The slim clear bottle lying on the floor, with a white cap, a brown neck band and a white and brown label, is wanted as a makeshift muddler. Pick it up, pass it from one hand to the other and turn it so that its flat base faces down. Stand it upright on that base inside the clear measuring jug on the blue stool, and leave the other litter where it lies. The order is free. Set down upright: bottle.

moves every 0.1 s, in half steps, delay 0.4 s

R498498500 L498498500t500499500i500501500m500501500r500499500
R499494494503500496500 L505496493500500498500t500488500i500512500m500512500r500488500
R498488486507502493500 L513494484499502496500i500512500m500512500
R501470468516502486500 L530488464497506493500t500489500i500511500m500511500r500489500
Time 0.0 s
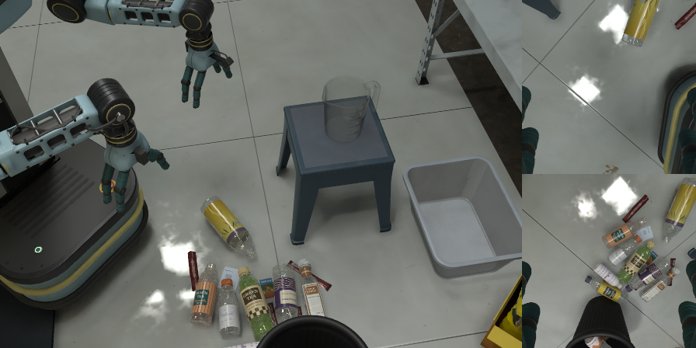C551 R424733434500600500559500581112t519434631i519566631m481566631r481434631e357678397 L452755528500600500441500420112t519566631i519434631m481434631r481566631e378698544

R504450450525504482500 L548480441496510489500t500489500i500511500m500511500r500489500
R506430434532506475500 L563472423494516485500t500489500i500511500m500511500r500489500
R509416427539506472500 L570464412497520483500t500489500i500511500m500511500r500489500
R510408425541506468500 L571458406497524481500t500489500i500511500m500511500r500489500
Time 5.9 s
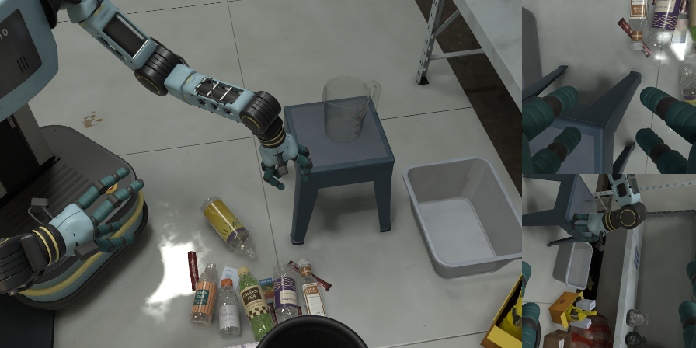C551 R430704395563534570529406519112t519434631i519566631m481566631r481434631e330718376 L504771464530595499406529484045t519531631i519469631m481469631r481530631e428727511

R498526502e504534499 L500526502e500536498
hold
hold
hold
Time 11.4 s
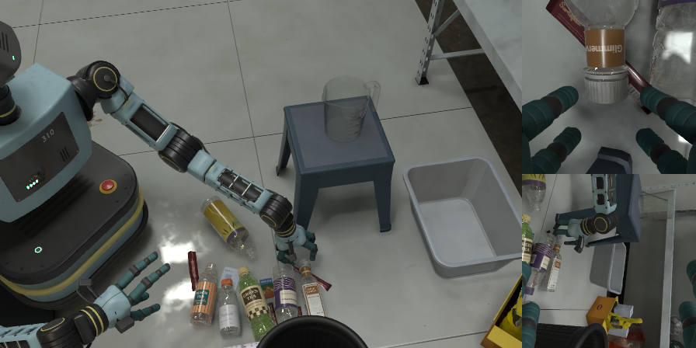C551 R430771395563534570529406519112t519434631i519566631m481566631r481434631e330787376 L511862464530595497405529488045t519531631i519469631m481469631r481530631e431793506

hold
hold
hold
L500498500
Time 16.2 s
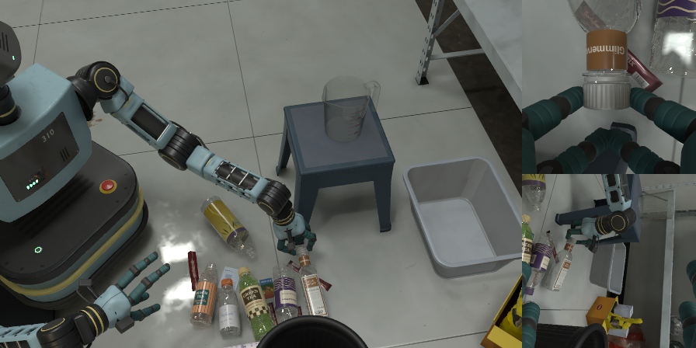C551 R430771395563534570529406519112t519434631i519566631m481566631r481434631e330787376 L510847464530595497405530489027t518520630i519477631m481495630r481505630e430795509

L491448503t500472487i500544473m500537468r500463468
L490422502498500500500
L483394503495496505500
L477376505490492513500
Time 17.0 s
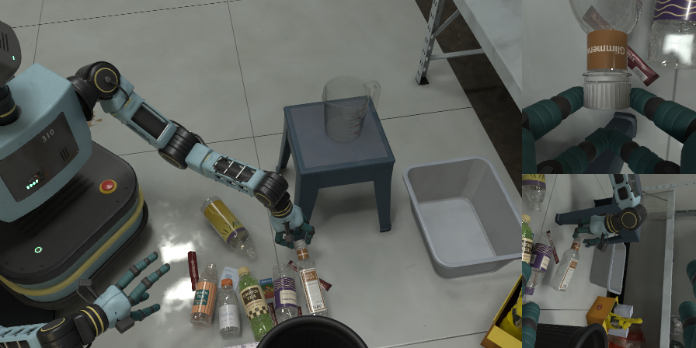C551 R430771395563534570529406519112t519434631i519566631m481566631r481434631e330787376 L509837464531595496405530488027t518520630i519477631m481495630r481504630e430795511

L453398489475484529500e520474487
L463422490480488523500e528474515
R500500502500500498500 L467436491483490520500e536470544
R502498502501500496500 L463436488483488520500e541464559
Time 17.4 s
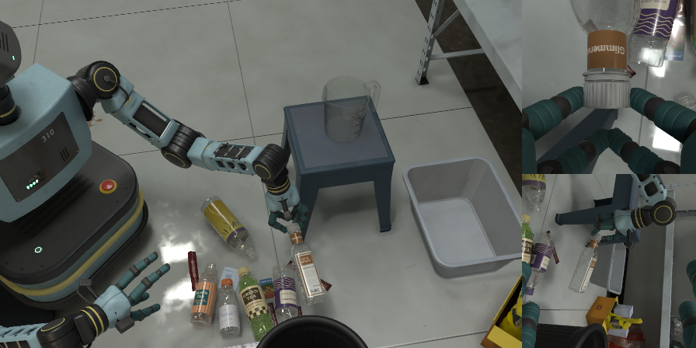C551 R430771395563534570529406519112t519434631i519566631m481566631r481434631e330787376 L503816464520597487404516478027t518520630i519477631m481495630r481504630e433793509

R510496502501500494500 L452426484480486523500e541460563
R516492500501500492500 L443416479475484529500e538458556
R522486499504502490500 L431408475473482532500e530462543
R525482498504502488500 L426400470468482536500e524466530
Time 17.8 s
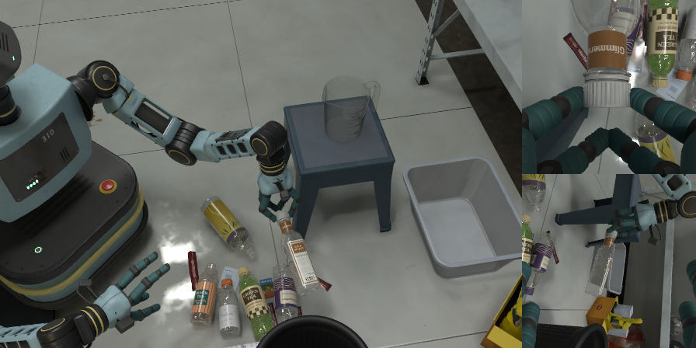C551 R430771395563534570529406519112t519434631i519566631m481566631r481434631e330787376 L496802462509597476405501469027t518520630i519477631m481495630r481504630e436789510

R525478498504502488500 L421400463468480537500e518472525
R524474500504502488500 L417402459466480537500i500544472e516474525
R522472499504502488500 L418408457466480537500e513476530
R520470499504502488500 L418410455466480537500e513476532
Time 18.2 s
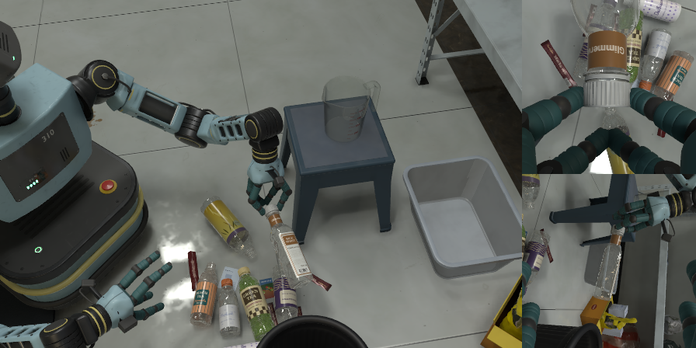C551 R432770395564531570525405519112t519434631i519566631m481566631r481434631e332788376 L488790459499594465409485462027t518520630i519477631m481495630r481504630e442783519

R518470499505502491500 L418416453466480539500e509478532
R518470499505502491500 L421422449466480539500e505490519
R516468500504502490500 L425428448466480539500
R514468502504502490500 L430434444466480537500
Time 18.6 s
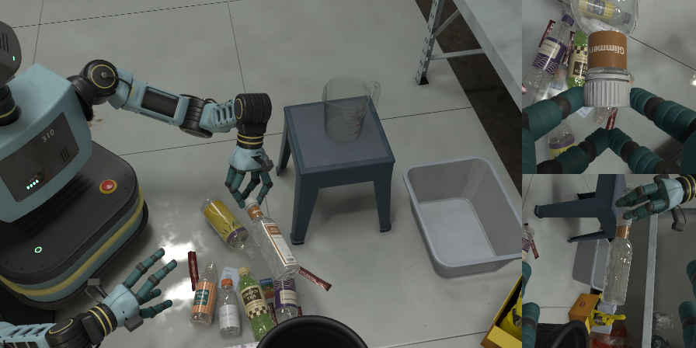C551 R436767395567525570520403516112t519434631i519566631m481566631r481434631e335788377 L475775452488585449418463457027t518520630i519477631m481495630r481504630e445779523

R514466500503502492500 L436438443466480537500
R512466500503502492500 L442444440466480537500
R512464500503502492500 L451452440466480537500
R512466502503502492500 L459458441466480535500e470544461
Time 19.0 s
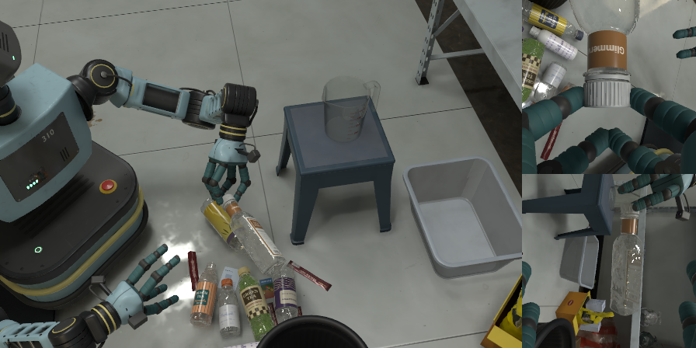C551 R439762395568520570515402513112t519434631i519566631m481566631r481434631e338787378 L463763444479572434432441457027t518520630i519477631m481495630r481504630e446777527

R510464502503502492500 L469466440466480535500e464548458
R510464502 L477470440466478535500
R508464499503502494500 L489478440466478535500
R510466500503502494500 L499484441468478536500
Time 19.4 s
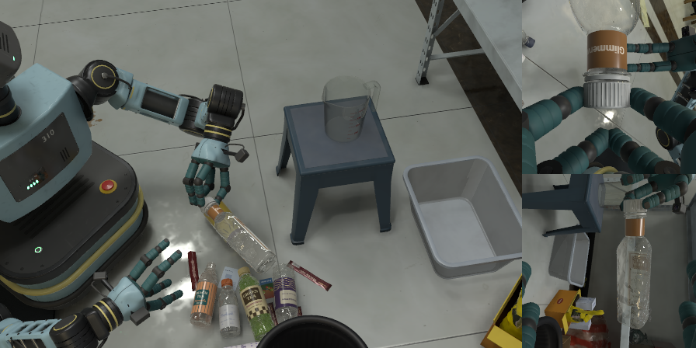C551 R442757395570516570511401512112t519434631i519566631m481566631r481434631e341786378 L454753434475554420450422463027t518520630i519477631m481495630r481504630e444781522

R508466501503502492500 L509490445471480532500
R508466501 L516496452474484526500
R506472501501500494500 L516500464479486519500
R504478501501500496500 L514502476486490514500
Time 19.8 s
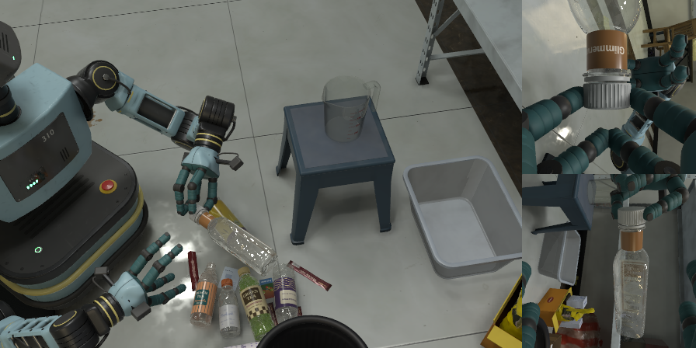C551 R443751395571513570508401510112t519434631i519566631m481566631r481434631e343784378 L450748425476535409470409473027t518520630i519477631m481495630r481504630e438788516

L508500485491494509500
hold
hold
L500500500
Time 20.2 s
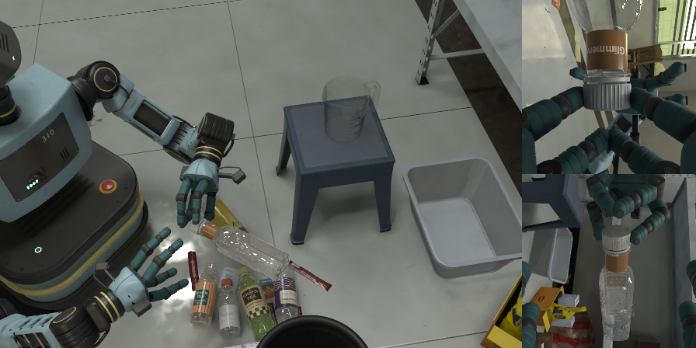C551 R445746395571510569505401509112t519434631i519566631m481566631r481434631e345782378 L452747416480518404487402485027t518520630i519477630m481495630r481504630e433793512

hold
hold
R512502512500498500500
R528504527502496500500
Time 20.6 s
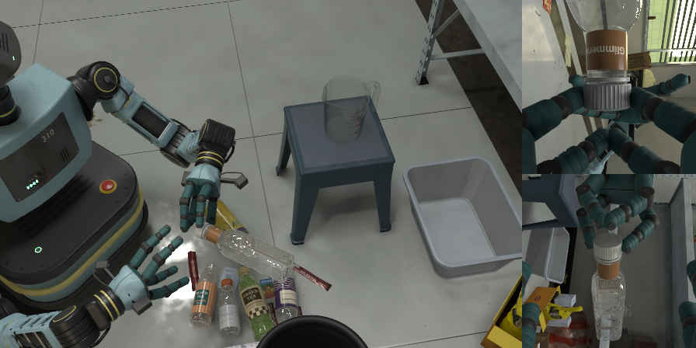C551 R445745395572509569504400509112t519434631i519566631m481566631r481434631e346782378 L453747415482513403491401488027t518520630i519477630m481495630r481504630e431794511

R549506548502492502500 Lt500473488i499544471
R561508562
R563508566
R556508559500498500500
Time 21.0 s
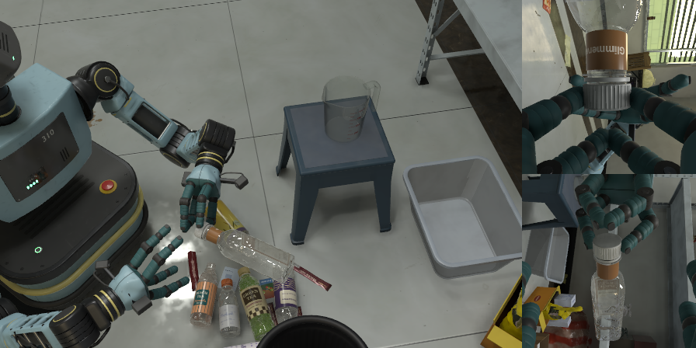C551 R445745395571509569504400509112t519434631i519566631m481566631r481434631e346782379 L453747415482513402491401488027t518520630i519477630m481495630r481504630e431795511

R543504547
R531502535
R519502521
hold
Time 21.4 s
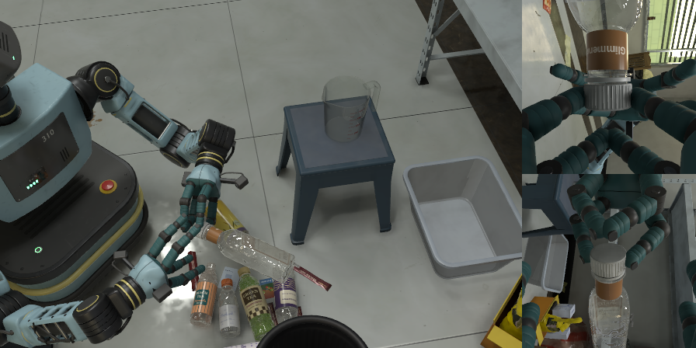C551 R454746404569509572504400508112t519434631i519566631m481566631r481434631e353780382 L453747415482513402491401488027t518520630i519478630m481495630r481504630e431795511

hold
hold
R500498502
hold
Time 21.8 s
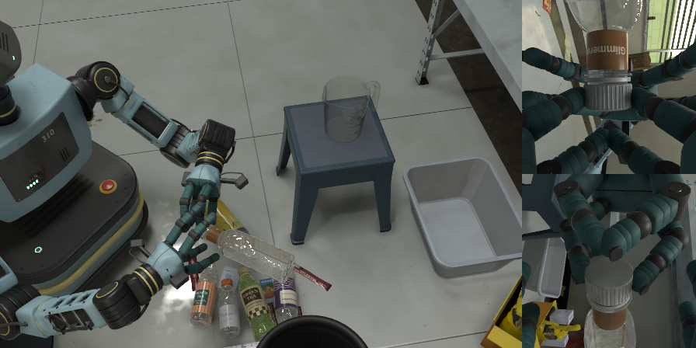C551 R460747410568509573504400508112t519434631i519566631m481566631r481434631e357779386 L453747415482513402491401488027t518520630i519478630m481495630r481504630e431795511

Rm500500499r500500499
Rm500495501r500505501
Rm500486504r500514504
Rm500486504r500514504
Rm500486503r500514503
Rm500486502r500514502
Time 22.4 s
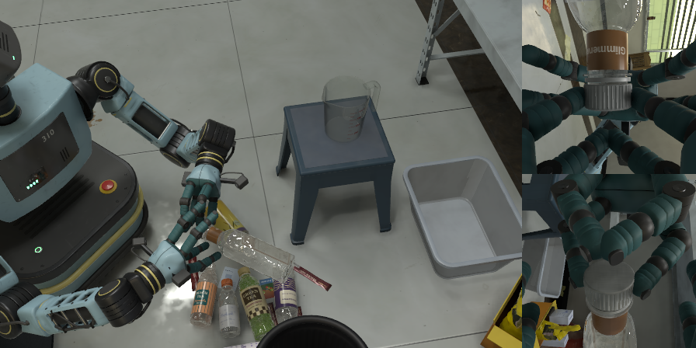C551 R460747411569509572504400508112t519434631i519566631m481566631r481435631e357779386 L453747415482513402491401488027t518520630i519478630m481495630r481504630e431795511

Rm500486502r500514502
Rm500486501r500514501
Rm500486500r500514500
Rm500486500r500514500
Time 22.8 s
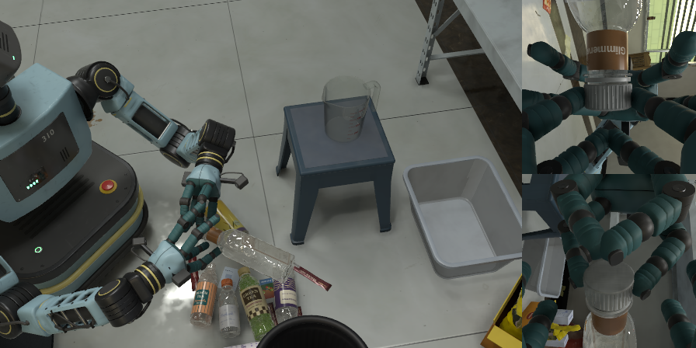C551 R460747411569509572504400508112t519434631i519566631m481550635r481450635e357779386 L453747415482513402491401488027t518520630i519478630m481495630r481504630e431795511

Rm500486499r500514499
Rm500486498r500514498
Rm500486497r500514497
Rm500486497r500514497
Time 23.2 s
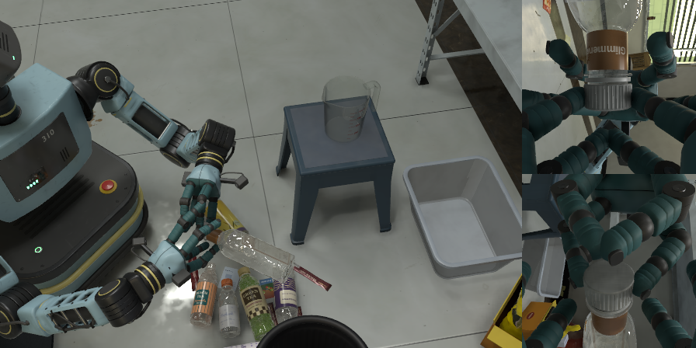C551 R460747411569509572504400508112t519434631i519566631m481534636r481466636e357779386 L453747415482513402491401488027t518520630i519478630m481495630r481504630e431795511

Rm500486496r500514496
Rm500492497r500508497
Rm500487496r500513496
hold
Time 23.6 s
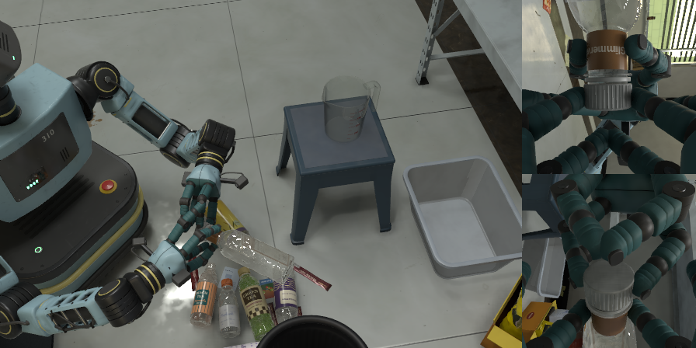C551 R460747411569509572504400508112t519434631i519566631m481520635r481480635e357779386 L453747415482513402491401488027t518520630i519478630m481495630r481504630e431795511

hold
hold
hold
hold
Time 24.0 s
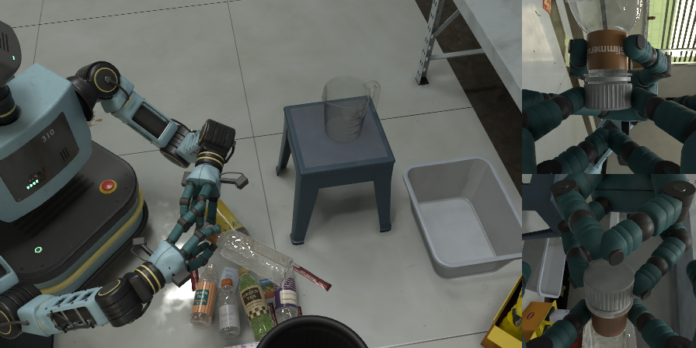C551 R460747411569509572504400508112t519434631i519566631m481519634r481481634e357779386 L453747415482513402491401488027t518521630i519478630m481495630r481504630e431795511

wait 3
Lt500485495i499525490m500522487r500478487
Lt500499500i500499500m500499500r500499500
Lt500502500i500498500m500498500r500502500
Lt500504500i500496500m500496500r500504500
Lt500510500i500491500m500485500r500516500
Lt500512500i500489500m500480500r500521500
Lt500506500i500495500r500518500
Lt500498500i500502500m500490500
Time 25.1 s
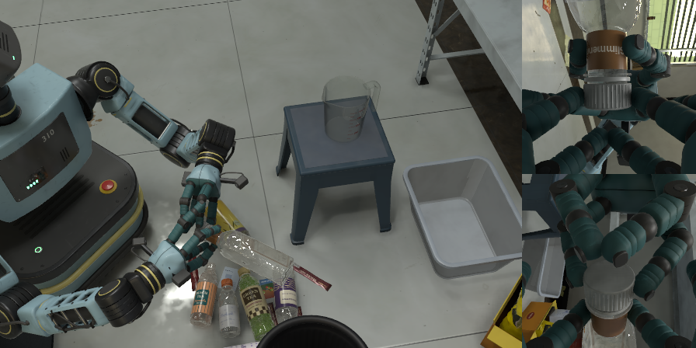C551 R460747411569509572504400508112t519434631i519566631m481519634r481481634e357779386 L453747415482513402491401488032t518523631i519475630m481492631r481507631e431795511

hold
Lr500502500
L501498508
L503496519
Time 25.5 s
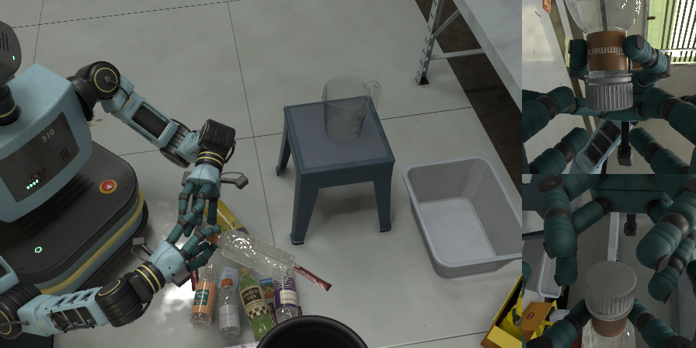C551 R460747411569509572504400508112t519434631i519566631m481519634r481481634e357779386 L453747415482513402491401488050t518533631i519467630m481474631r481526631e431795511

L506492541
L510488566
L513486583
L515488587
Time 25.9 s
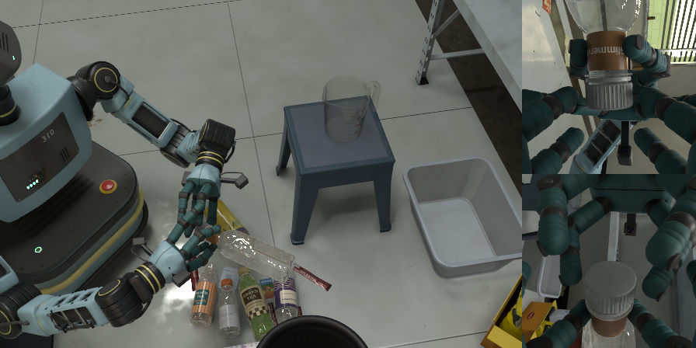C551 R460747411569509572504400508112t519434631i519566631m481519634r481481634e357779386 L453747415482513402491401488043t518529631i519470631m481472631r481528631e431795511

L511490571
L507494544
L503496521
hold
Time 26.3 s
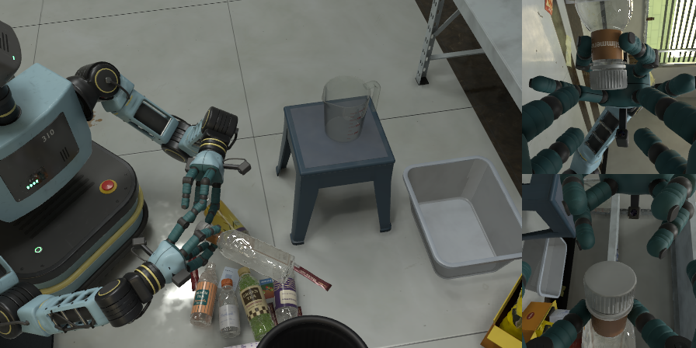C551 R460747411569509572504400508112t519434631i519566631m481519634r481481634e357779386 L455746425483513402491401488043t518529631i519470631m481472631r481529631e431795516

hold
hold
hold
Rt500505500i500499499
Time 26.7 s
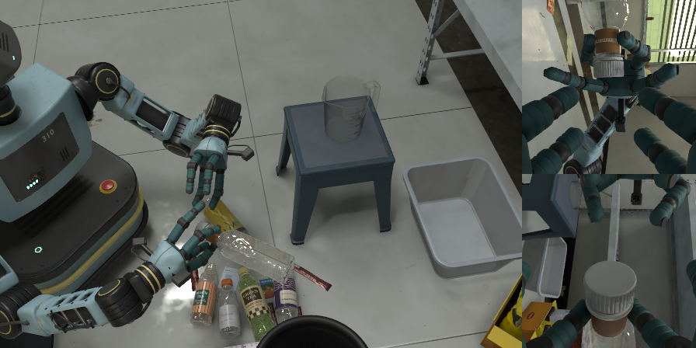C551 R460747411569509572504400508112t519434631i519566631m481519634r481481634e357779386 L456745432482513402491401488043t518529631i519470631m481472631r481529631e432796521

Rt500517504i500488504
Rt500525505i500486504
Rt500525503i500486504
Rt500525500i500486502
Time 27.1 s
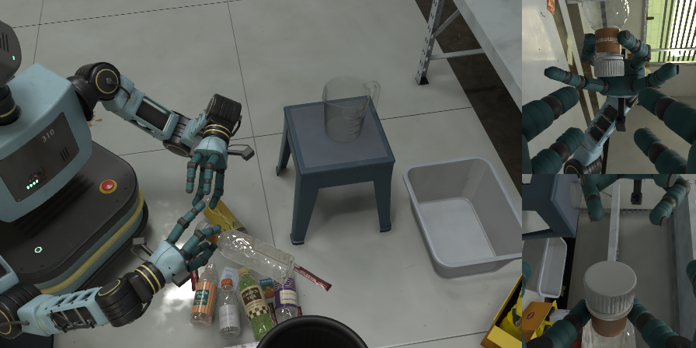C551 R460747411569509572504400508112t519434631i519566631m481519634r481481634e357779386 L456745432482513402491401488043t518529631i519470631m481472631r481529631e432796521

Rt500525497i500486502
Rt500524495i500486501
Rt500523493i500486501
Rt500522491i500486500
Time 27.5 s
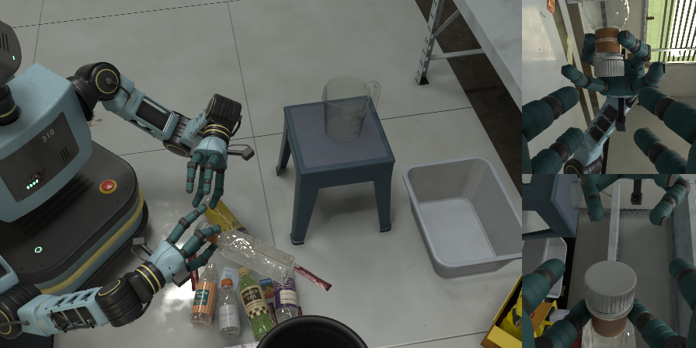C551 R460747411569509572504400508074t519462636i519552635m481519634r481481634e357779386 L456745432482513402491401488043t518529631i519470631m481472631r481529631e432796521

Rt500521489i500486499m500486496r500511497
Rt500520487i500486498
Rt500518486i500486498
Rt500516484i500486497
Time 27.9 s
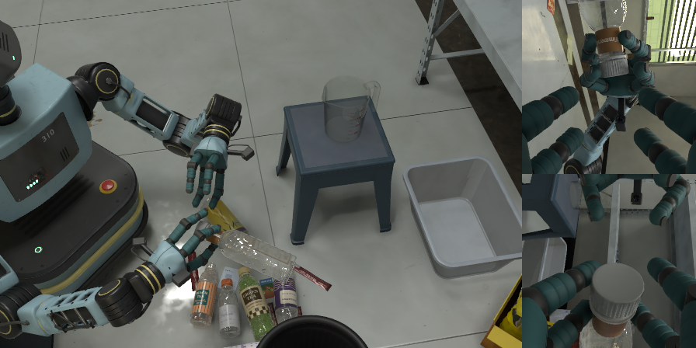C551 R460747411569509572504400508029t519490630i519535637m481520635r481482634e357779386 L456745432482513402491401488043t518529631i519470631m481472631r481529631e432796521

Rt500515483i500486496
Rt500513482
Rt500513482
R498498500t500512484i500486496r500511497
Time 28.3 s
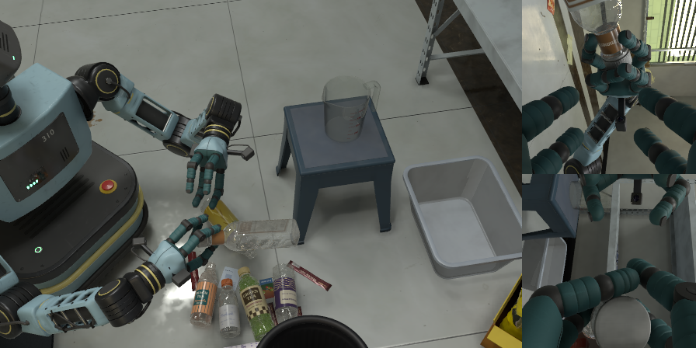C551 R460747411569509572504400508000t519514616i519520635m481520635r481482634e357779386 L456745432482513402491401488043t518529631i519470631m481472631r481529631e432796521

Rt500505496i500486497m500489497
R498498498
hold
hold
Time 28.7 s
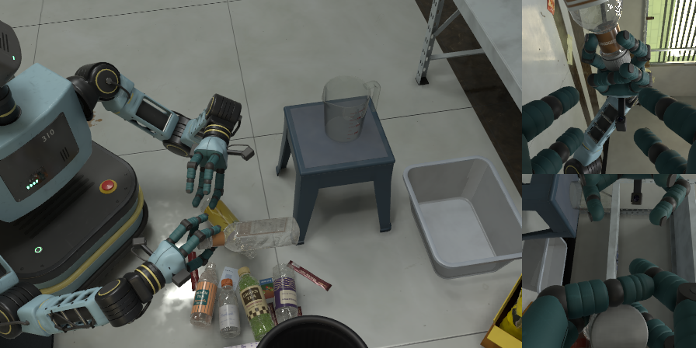C551 R460747411569509572504400508000t519520608i519524635m481518634r481482634e357779386 L456745432482513402491401488043t518529631i519470631m481472631r481529631e432796521

hold
Lm500499500r500501500
Lt500510502i500491502m500489502r500511502
Lt500532500i500468500m500467500r500533500
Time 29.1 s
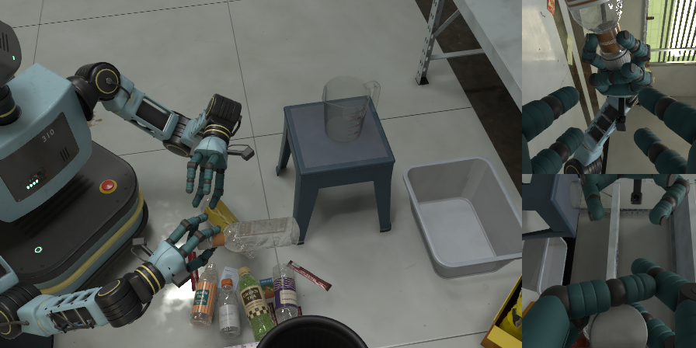C551 R460747410569509572504400508000t519521609i519525635m481518634r481482634e357779386 L456745432482513402491401488043t518529631i519470631m481472631r481529631e432796521

Lt500550491i500452492m500451492r500549492
Lt500551481i500447481m500447481r500553481
Li500462481m500462481r500538481
Lt500516488
hold
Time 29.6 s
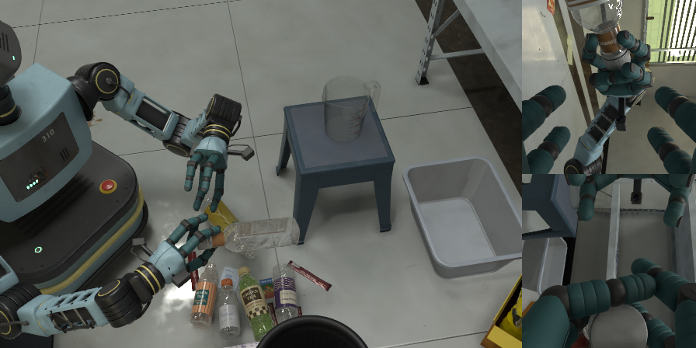C551 R460747410569509572504400508000t519521609i519525635m481518634r481482634e357779386 L456745432482513402491401488083t518551633i519452633m481452633r481548633e432796521

Lt500502498
L500500502500500498500t500494504i500506504m500506504r500494504
L505506509501498494500t500487508i500513508m500513508r500487508
L513516522504494488500t500487508i500513508m500512507
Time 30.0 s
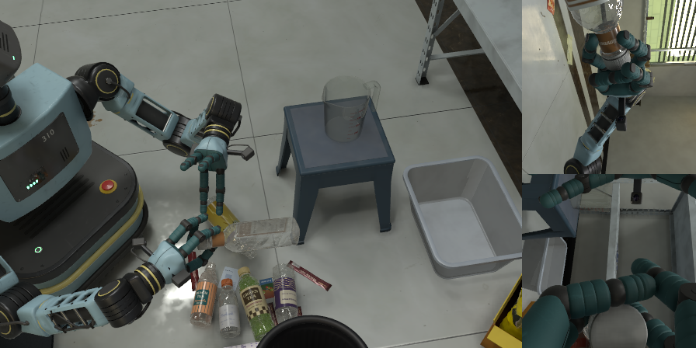C551 R460747410569509572504400508000t519521609i519525635m481518634r481482634e357779386 L456745432482513402491401488112t518592615i519407614m481407614r481593614e432796521

R496498501 L530532543507488479500t500495503i500507504m500511506r500489506
R494494499500502502500 L545544564511484471500t500497502i500505503m500504502r500496502
R494490497499504506500 L554552581514482464500i500502501m500501500r500499500
R497482495498508510500 L557552592516480460500t500493504i500509505m500507504r500494504
R499476494496510516500 L553548599519478458500t500499501i500502502m500502502r500498502
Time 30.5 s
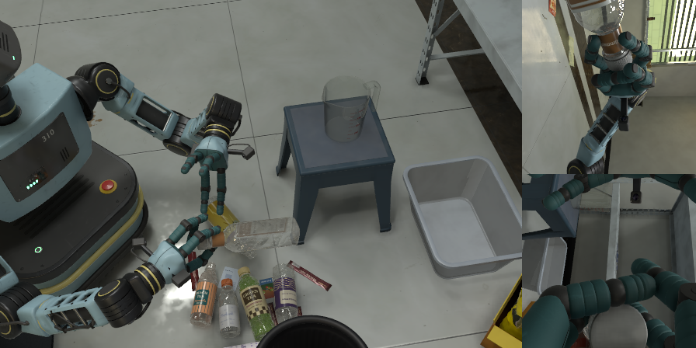C551 R460747410569509572504400508000t519521609i519525635m481518634r481482634e357779386 L457746433483514402489401488112t518581622i519416620m481416620r481584620e431796522

R499470494495512519500 L550544605519478458500t500495502i500507504m500507504r500492504
R497462491496516526500 L548538609519478458500t500502499i500499500m500499500r500501500
R495456493495518530500 L546534610519478458500i500498499
R495450495494520536500 L543530614519478458500e453512553
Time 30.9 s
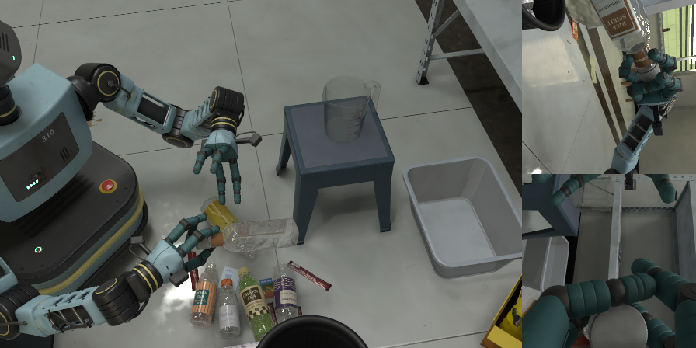C551 R460746410570511571507401508000t519521609i519525635m481518634r481482634e357778385 L465753444496522402474406480112t518577624i519421623m481421623r481579623e429798532

R494448499496522540500 L541526616519478458500r500501499
R493446503497526542500 L540522618517478458500
R493448507499528542500 L540520618517478458500
R492448511499528542500 L542518620519478458500
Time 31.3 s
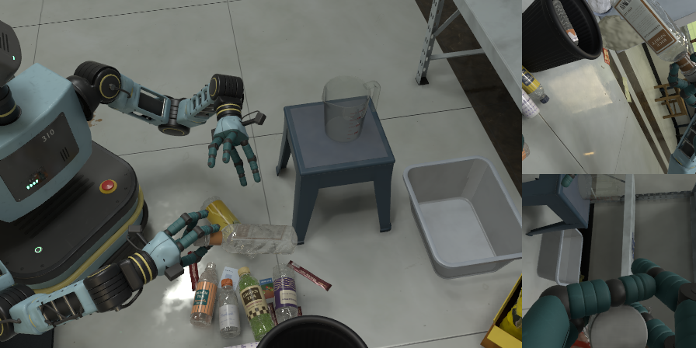C551 R460741409573522565520403510000t519521609i519525635m481518634r481482634e357773381 L473760461513530405457416468112t518576625i519424625m481424625r481577625e423799544

R489450517501526545500 L542516620519476456500
R486452522503526545500 L544516618519476456500
R485456528503526545500 L546516619519476458500
R485458534505526543500 L553516618519476458500
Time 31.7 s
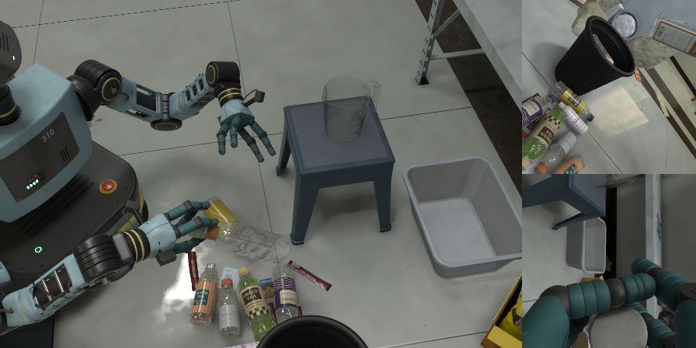C551 R459734409574539556542410507000t519521609i519525635m481518634r481482634e360761379 L480764479531533411444430455112t518577624i519422624m481423624r481577624e415801550

R484460538507526544500 L557514616517476458500
R483462544509526544500 L563516615517476458500
R482464550510526542500 L568518612517478458500
R479468555512526542500 L574520609517476458500
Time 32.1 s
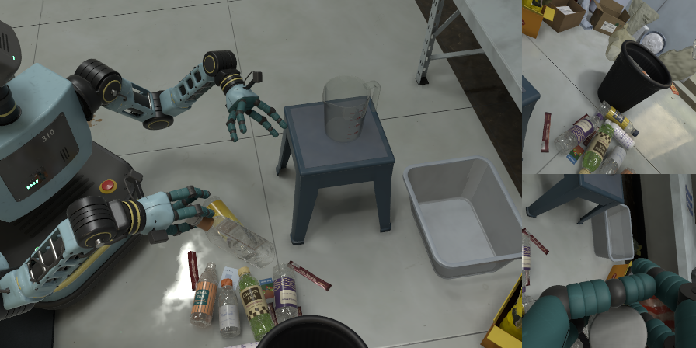C551 R458727412569556546563423499000t519521609i519525635m481518634r481482634e364748380 L487767498549532419436449442112t518577624i519422624m481423624r481578624e407803554

R479472557514526541500 L581522606517476458500
R476474561514526541500e517440549 L588524601517476458500
R476476563514526539500 L589528591516478460500
R478478563515524535500 L578524573513480468500
